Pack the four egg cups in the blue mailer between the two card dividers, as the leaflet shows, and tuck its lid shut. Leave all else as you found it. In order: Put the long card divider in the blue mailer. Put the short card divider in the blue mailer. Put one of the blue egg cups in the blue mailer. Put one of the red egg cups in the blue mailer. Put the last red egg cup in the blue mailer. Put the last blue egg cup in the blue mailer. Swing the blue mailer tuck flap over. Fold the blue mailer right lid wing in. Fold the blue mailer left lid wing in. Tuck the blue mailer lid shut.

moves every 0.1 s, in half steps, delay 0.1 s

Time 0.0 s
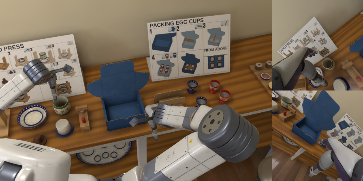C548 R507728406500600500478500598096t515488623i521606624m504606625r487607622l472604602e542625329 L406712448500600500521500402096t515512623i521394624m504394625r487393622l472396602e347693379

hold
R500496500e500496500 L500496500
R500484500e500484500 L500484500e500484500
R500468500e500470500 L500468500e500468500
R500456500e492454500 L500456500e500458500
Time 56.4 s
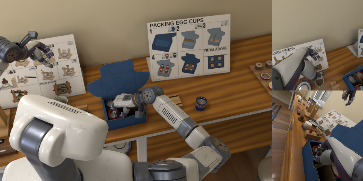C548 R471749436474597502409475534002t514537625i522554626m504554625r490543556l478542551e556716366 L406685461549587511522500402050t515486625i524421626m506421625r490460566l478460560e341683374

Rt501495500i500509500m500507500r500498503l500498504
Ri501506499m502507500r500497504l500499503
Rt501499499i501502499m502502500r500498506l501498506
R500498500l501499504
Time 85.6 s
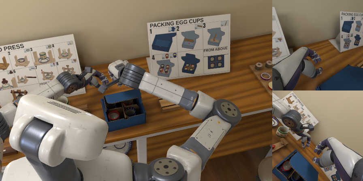C548 R474699440496596529455472585017t515531625i524563625m507563625r490540566l478539559e563686381 L456737472564577503505500400021t515471624i524435626m506435625r490460566l479461559e368695387

R504514494506500504500 L530536491
R500518494506500502500 L524530491
R500534488506498504500 L516522492
R502542488 L510510494
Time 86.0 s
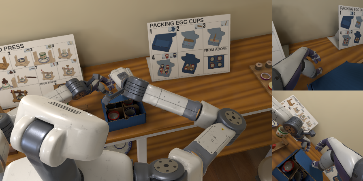C548 R474705438492593536455464582043t515518625i524576625m507577625r490540566l478539559e566691376 L462745470564577504507500400021t515471624i524435626m506435625r490460566l479461559e372700386

R504544492
R500544500t500499500
R498540508
R496536512e496510496
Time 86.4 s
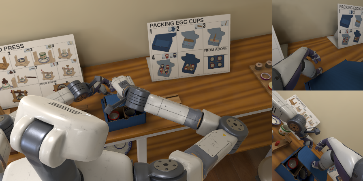C548 R474712436491592538455462581043t515518625i524576625m507577625r490540566l478539559e567696372 L464746469564577504507500400021t515471624i524435626m506435625r490460566l479461559e373701386

R496534516t500500499e494508498
R497532518e492510500
R496534516 L500502500
R498536504500500498500
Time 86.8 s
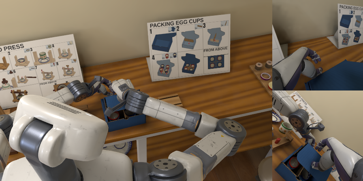C548 R474720439491592537455463581045t515516624i524576625m507577625r490540566l478539559e566698371 L463746469564577504507500400021t515471624i524435626m506435625r490460566l479461559e373700386

R502540492
R506542484508500504500
R508538484518500511500t500502501
R508534484522500513500
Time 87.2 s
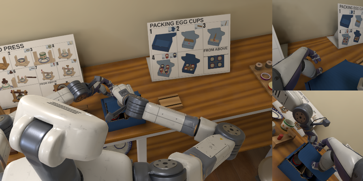C548 R474727438491592539455462581045t515516624i524576625m507577625r490540566l478539559e567702368 L463746469564577504507500400021t515471624i524435626m506435625r490460566l479461559e373701386

R508530486520500511500t500501501m500499500
R506528488520500511500t500505500i500497500m500497499r500500499l501500499
R504526490518500511500t500505499r500500497l501500497
R504518494512500508500t500503500
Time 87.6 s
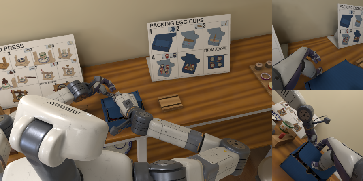C548 R475732435484585550458448575045t515517625i524577625m507576625r490540566l478539559e570709358 L463746469564577504507500400021t515471624i524435626m506435625r490460566l479461559e373701386

Rt501501500i500498500r500500497l500500498
Rt501500500m499500500r500501498l500501499
Rm500501501r500501499
Ri499499500r500501501l500500501
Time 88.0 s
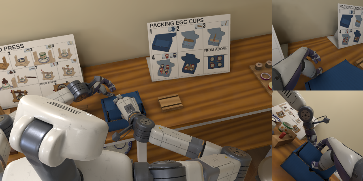C548 R475735434480580556461441571044t515517625i524577626m507574625r490540562l479539556e570712354 L463746469564577504507500400021t515471624i524435626m506435625r490460566l479461559e373700386

Rt501500500m500501500r500500501
Rr500500501
Rr500500501l500500501
Rt500501500i500498500 L498500502
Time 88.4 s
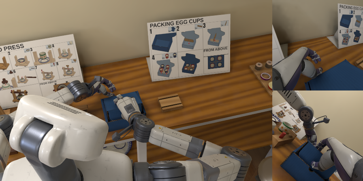C548 R475735434480580556461441571045t515516624i523577626m506576625r490541563l478540557e570712354 L463746469564577504507500400021t515471624i524435626m506435625r490460566l479461559e373701386

R502506496496500496500t500503500i500497500m500499500 L488492506
R502508490488500492500r500500499l501500499 L476480511
R502506490480500489500t499503500r500500498 L468466509
R500502494472500485500l501500498e497464546 L464456501
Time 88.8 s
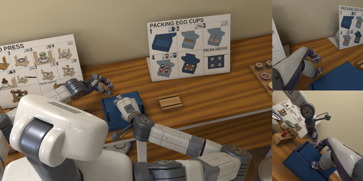C548 R476736433483584552459447574045t516517624i524578626m506576625r490541563l479540557e570710355 L460743470564577504507500400021t515471624i524435626m506435625r490460566l479461559e372699386

R500500496465500481500t500499500i500498499m500501500r500499503l500499502 L458446491
R500502498465500479500i500498499r500499503 L456440487
R500510498465500481500i500498499 L460446487
R498518498467500483500i500497500r500500501l500500502 L468456491
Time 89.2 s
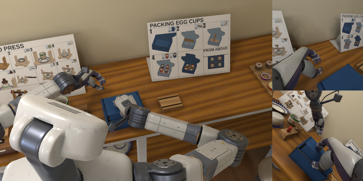C548 R476737431495595530454471584045t515518624i524579625m506577625r490540565l479539558e569703365 L451732469564577505507500400021t515471624i524435626m506435625r490460566l479461559e363694385

R498522498476500487500i500496500 L482476495
R498522498484500490500i500495500 L496492498
R500520500488500492500
R500516502
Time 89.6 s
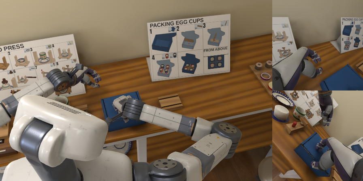C548 R476741430504599515452489587044t515517624i524577625m506577625r490540566l479539560e564702371 L448728468564577504507500400021t515471624i524435626m506435625r490460566l479461559e358692384

hold
R502506500
hold
hold
hold
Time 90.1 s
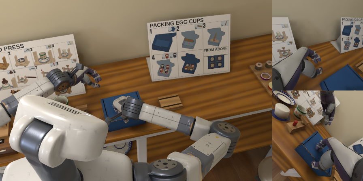C548 R476742430505599513452491587044t515517624i524576625m506577625r490540566l479539560e563702372 L448727468564577504507500400021t515471624i524435626m506435625r490460566l479461559e358692384

R504476498t500494500i500505500m500506500 L488484492t500506501i499494500m500494500e484486496
R510444494t500482500i500518500m500518500 L477466483t500518501i499482500m500482500e468476489
R522408497t500476500i500528500m500528500 L467450475t500529500i499475500m500476500
R534394501t500480499 L465444469t500532499i500469499m500470501
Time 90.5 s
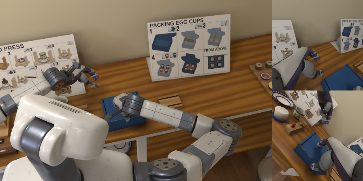C548 R478735430505599513452491587068t515506625i524588626m506589626r490540566l479539560e564699373 L445723466564577504507500400044t515482625i523423626m506423626r490460566l479461559e355689383

R542388505t500487498i500509499 L463442469i500478499m500475500
R544392505498500500500i500503499e530438499 L465444471t500514498
R538410505 L469454477i500495499
R528434503 L477464481
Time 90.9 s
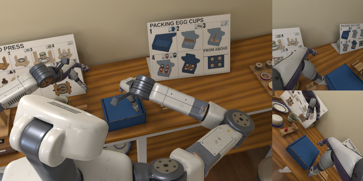C548 R486712430505599513452491587096t515488623i524604625m506606625r490540566l479539560e570688373 L438711459564577505507500400096t515511623i523396625m506394626r490460566l479461559e346684378

R514466502 L488480488
R506488502
hold
L500502502
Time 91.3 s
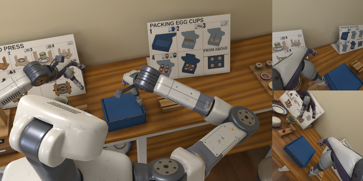C548 R489705430505599512452492587096t515488623i524606624m506606625r490540566l479539560e572683372 L435708457564577504507500400096t515513623i523396625m506394626r490460566l479461559e343682376

hold
hold
hold
hold
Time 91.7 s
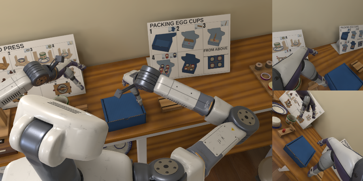C548 R489705430505599512452492587096t515488623i524606624m506606625r490540566l479539560e572683372 L435708457564577504507500400096t515513623i523396625m506394626r490460566l479461559e343682376

hold
hold
hold
hold
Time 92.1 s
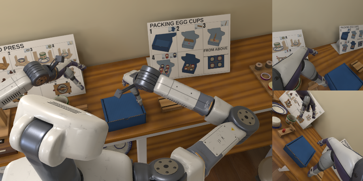C548 R489705431505599512452492587096t515488623i524606624m506606625r490540566l479539560e572683372 L435708457564577504507500400096t515513623i523396625m506394626r490460566l479461559e343682376

done
